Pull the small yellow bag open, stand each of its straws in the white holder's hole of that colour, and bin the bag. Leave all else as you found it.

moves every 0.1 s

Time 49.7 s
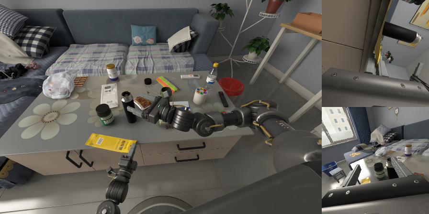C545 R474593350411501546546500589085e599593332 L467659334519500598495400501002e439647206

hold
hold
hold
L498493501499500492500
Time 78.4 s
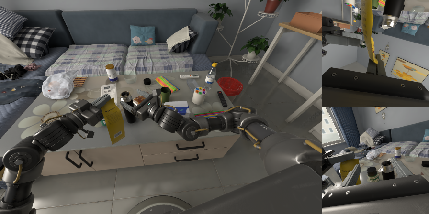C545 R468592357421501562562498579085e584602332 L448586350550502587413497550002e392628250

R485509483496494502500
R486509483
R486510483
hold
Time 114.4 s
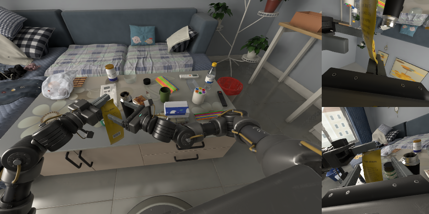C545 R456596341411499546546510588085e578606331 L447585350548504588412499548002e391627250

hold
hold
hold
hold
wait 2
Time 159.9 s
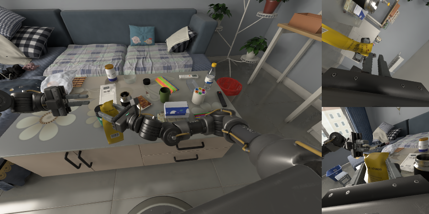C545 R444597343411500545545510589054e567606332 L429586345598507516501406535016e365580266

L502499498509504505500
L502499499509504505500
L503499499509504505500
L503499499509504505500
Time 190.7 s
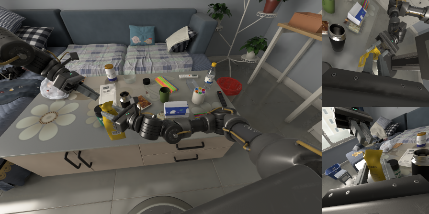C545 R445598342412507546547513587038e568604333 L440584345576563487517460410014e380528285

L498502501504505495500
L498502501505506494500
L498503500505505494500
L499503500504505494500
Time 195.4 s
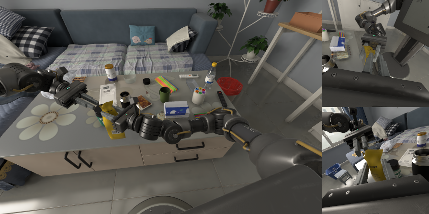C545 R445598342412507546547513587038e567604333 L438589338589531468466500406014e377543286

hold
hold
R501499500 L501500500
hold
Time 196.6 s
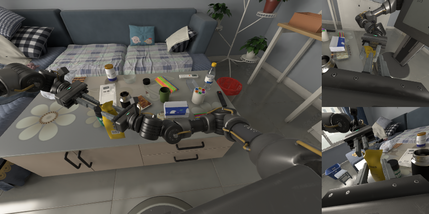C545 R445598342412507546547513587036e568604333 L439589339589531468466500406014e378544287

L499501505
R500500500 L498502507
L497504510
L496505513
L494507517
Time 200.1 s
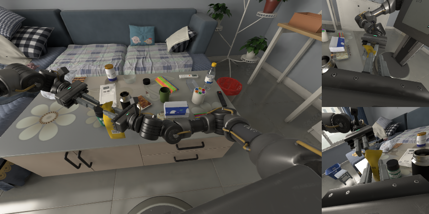C545 R445598342412507546547513587018e568605333 L439589339589531467465500406014e378544287

hold
hold
hold
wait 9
R500500500500500500490
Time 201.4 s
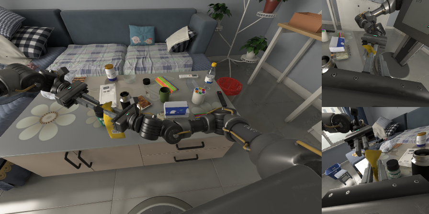C545 R445598342412507546547513587013e568605333 L439589339589530467465500406014e378544287

hold
hold
hold
hold
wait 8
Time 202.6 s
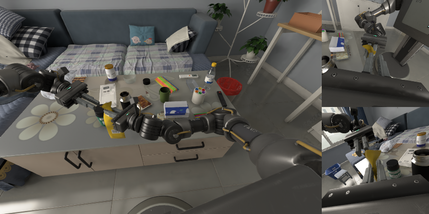C545 R445598342412507546547513587009e568604333 L439589339589530467465500406014e378544287

hold
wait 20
B504500500
B516500500
B532500500
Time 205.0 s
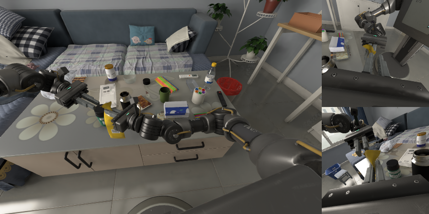C545 R445598342412507546547513587004e568605333 L439589339589530467465500406014e378544287

B547500500
B557500500
B559500500
R500500500500500500490
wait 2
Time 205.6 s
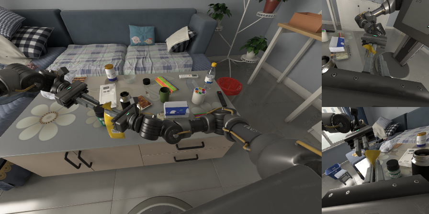C545 R445598342412507546547513587002e568605333 L439589339589530467465500406014e378544287

hold
hold
R500501502 B500500500
R500501503
R499502505
R499503508
R499504510
R499505513
R498506515
R498507518
R498508519 L500500500
R498508520
R498508521
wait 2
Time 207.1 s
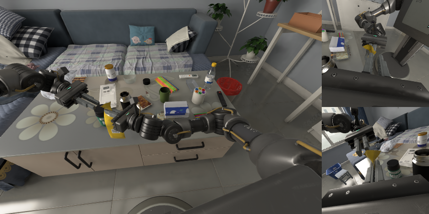C545 R445598342411507546546513588002e568604333 L439589339589530467465500406014e378544287

hold
hold
hold
R500508522
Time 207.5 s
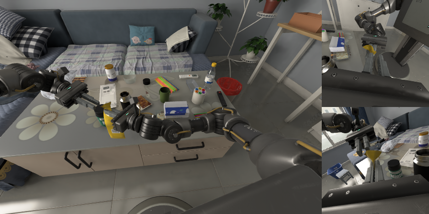C545 R444598342411507544545514588002e568604333 L439589339589531467465500406014e378544287

hold
hold
hold
hold
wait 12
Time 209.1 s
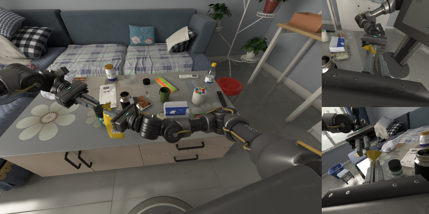C545 R444598342410506543544514589002e568604333 L439589339589531467465500406014e378544287

hold
hold
hold
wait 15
R502504512500502499540
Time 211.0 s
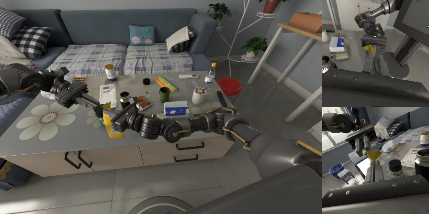C545 R444598342410506543543514589002e568604333 L439589339589530467465500406014e378544287

R501501503500500500540
R501500501500500500540
R501500501500500500540
R501500501500500500540
R501500501500500500540
R501500501500500500540
R501500501500500500540
R501500501500500500540
R501500501500500500540
R501500501500500500540
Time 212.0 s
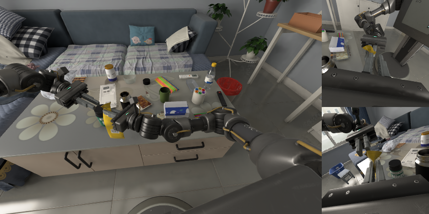C545 R444598342410506543543514589006e568604333 L439589339589530467465500406014e378544287

R501500501500500500540
R501500501500500500540
R501500501500500500540
R501500501500500500540
R501500501500500500540
R501500501500500500540
R501500501500500500540
R501500501500500500540
R501500501500501500540
R501500501500501500540
R501500501500501500540
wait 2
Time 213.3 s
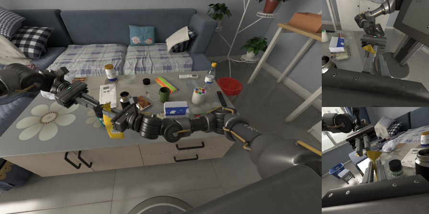C545 R444598342410506543543514589011e568604333 L439589339589530467465500406014e378544287

hold
hold
hold
hold
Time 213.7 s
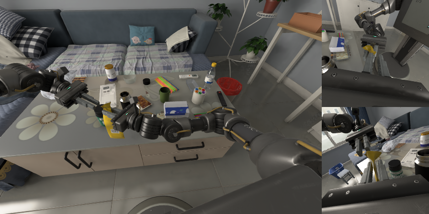C545 R444598342410506543544514589017e568604333 L439589339589530467465500406014e378544287

R500501500
hold
hold
hold
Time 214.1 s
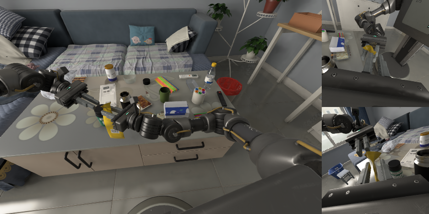C545 R444598342410506544544514589030e568604333 L439589339589531467465501406014e378544287

hold
hold
hold
hold
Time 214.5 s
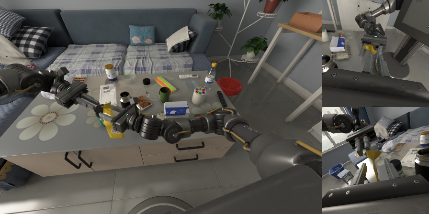C545 R444599342410506543544515589049e568605333 L439589339589530467465500406014e378544287

hold
R500499501
hold
hold
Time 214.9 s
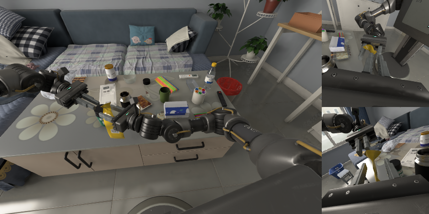C545 R444599342410506543544514589049e568604333 L439589339589530467465500406014e378544287

hold
R514498494 L487495505
R527497488 L475491509
R534497484 L468490510
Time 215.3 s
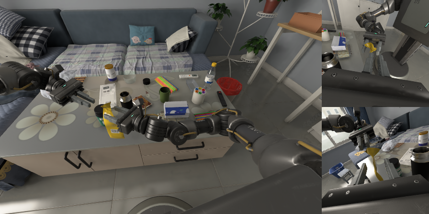C545 R451598339410506543544514589049e573605332 L432587341589530467465500406014e379543288

R534497484 L468493508499498501500
R534498485 L470500505495489504500
R535498490e534495495 L474506503490480508500
R541499502496499497500e545470505 L476511499487475510500
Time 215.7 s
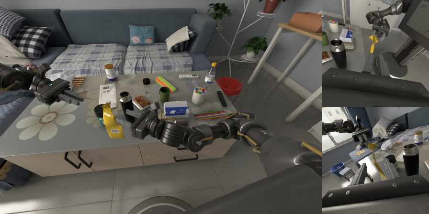C545 R465598334410507543543515589049e585607328 L421588343592535481484489402014e375542284

R548501517492499493500 L476513498486473511500
R552504529489500490500 L474515496487474511500
R554505535487500489500 L471515494487474512500
R555506537485503490500 L469515491487474512500
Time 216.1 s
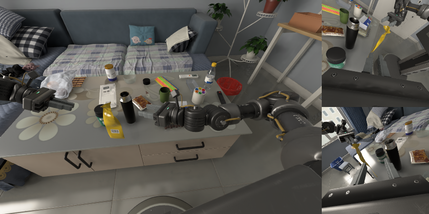C545 R486599346412525541546523586049e609582331 L410594341588548507523471407014e362542269

R556508537483506490500e544442487 L467514490488474513500
R557509535482510491500e537453483 L465513489489474513500
R558509535481513491500e531459482 L463513488489474514500
R559509532481514491500 L461513485490474514500
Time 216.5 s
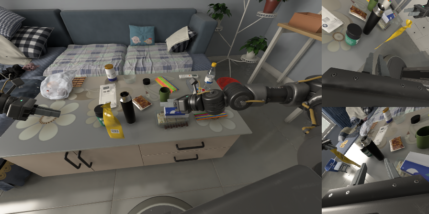C545 R510603360423546544561536570049e625562325 L395600336570566528561465428014e353542253

R560509531480514492500 L459512483492474515500
R560510527480516493500 L458510482493474515500
R560510526480518494500 L457508481494474516500
R560510523481521496500 L455506480497474516500
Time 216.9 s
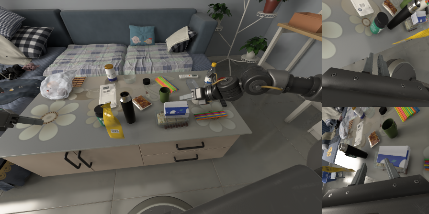C545 R535607371438564545578547542049e634554316 L378604329541581542588476460014e348540239

R561509522480525498500 L453505478499474517500
R561509518481526499500 L452502477500474518500
R563510517481527499500 L455501478500476517500
R564511515480527499500e507493489 L471500486500484511500
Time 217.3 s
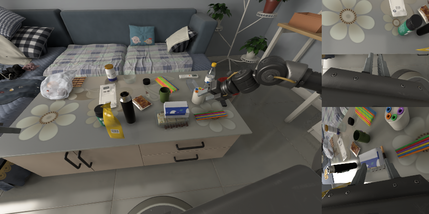C545 R561611379455577545586552497049e640552310 L359605320505586550600498493014e345541226

R561511512480526500500e506493492 L489500495
R557510509482526501500
R553510505483527502500
R548509503484527504500
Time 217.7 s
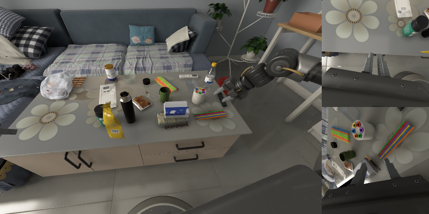C545 R584615381468587538574548453049e642550306 L358605319503586550600500495014e345541224

R545509501485528505500
R544509500485528505500
R544509498485528505500
R544509497485528505500
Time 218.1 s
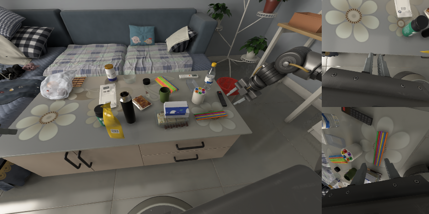C545 R602619381474592530544538419049e643551305 L358605319503587550600500495014e345540225

R544509497485528505500
R544509497485528505500
R541509497486526505500
R526505498492517503500
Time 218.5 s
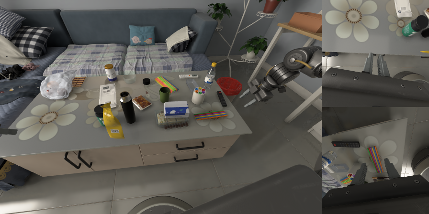C545 R620622380476595520508522403049e642551306 L358605319503587550600500495014e345540225

R510502499
hold
hold
hold
hold
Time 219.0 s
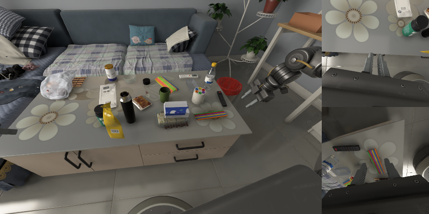C545 R621623379477595520505522402049e642551306 L358605319503587550600500495014e345540225

hold
L499500500
hold
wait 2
B504500500
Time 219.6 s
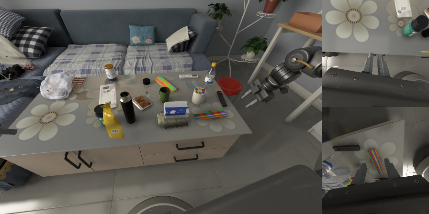C545 R621622379477595520506522403049e642551306 L358605319503587550600500495014e345541225

B517500500
R500500501499500500500 B532500500
B542500500
B543500500
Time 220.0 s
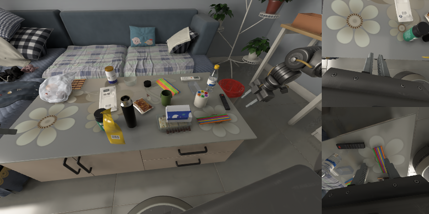C545 R621622379477595519506521402049e642551306 L358605319503587550600500495014e345541224

B533500500
B516500500
hold
hold
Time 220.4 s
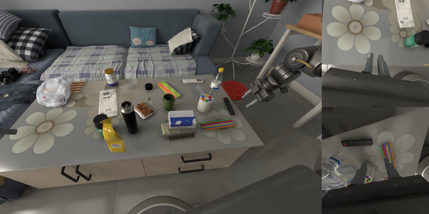C545 R621622379477596519506521402049e642551306 L358605319503587550600500495014e345540225

hold
hold
hold
hold
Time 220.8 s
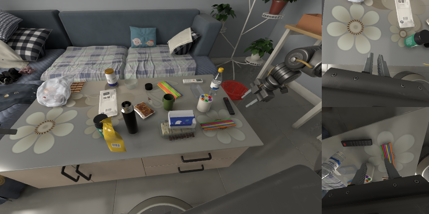C545 R621622380477595519506521402049e642551306 L358605319503587550600500495014e345540224

hold
hold
R501518493496498499464
R501537486492495499500
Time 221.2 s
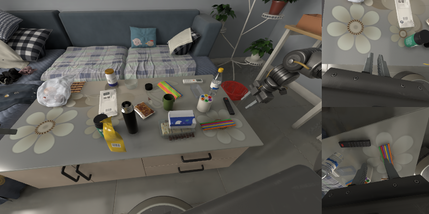C545 R621627378478596515507517402040e642551307 L358605319503586550600500495014e345541225

R501547483491495499500
R501547484491495499500
R502545483491495498500
R501543484491494498500
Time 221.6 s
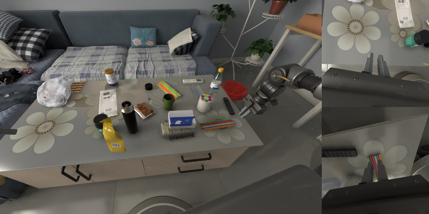C545 R621646371479598501515504401013e638557312 L358605319503587550600500495014e345541225

R501528489494496498500
R501510496
R501500500500500500500
R500499500
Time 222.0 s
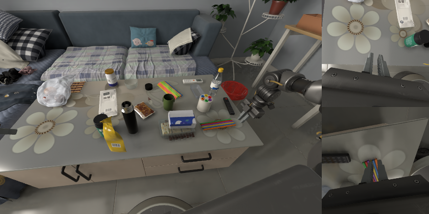C545 R622651369480598497518500402013e635560315 L358605319503587550600500495014e345541225

hold
hold
R501514500500501500500
R502528500500502500500
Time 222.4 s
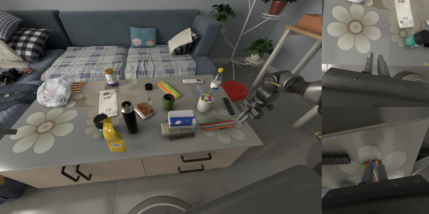C545 R622654369479598497517500401013e635561315 L358605319503586550600500495014e345541225

R502529499
R501519499
R500508499
R500502500
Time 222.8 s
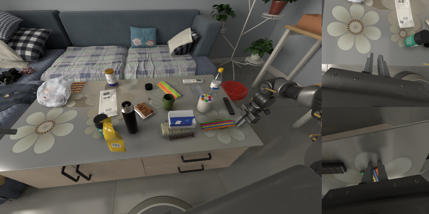C545 R622661369480598497516500401013e634565316 L358605319503586550600500495014e345541225

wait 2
R500500500
R499499500500501500500
R495499499
R492499499
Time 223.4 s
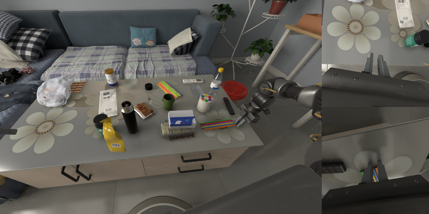C545 R621661369479598497515500401013e634564316 L358605319503587550600500495014e345541225

R494499499
R498499499
R500500496500501500500
R501500492500503500500
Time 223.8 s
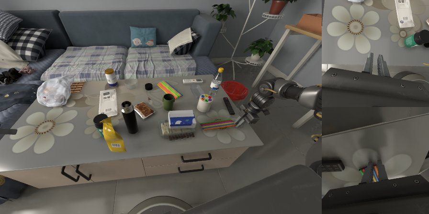C545 R620661368480598497514500401013e634564315 L358605319503587550600500495014e345541224

R501500491500503500500
R502499492500503500500
R500500495
R498500498
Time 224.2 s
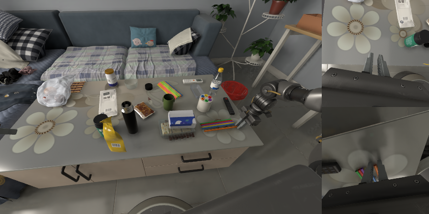C545 R620661365480598498511500401013e637564312 L358605319503587550600500495014e345541225

R494500500
R491500500
R491500499
R493500499
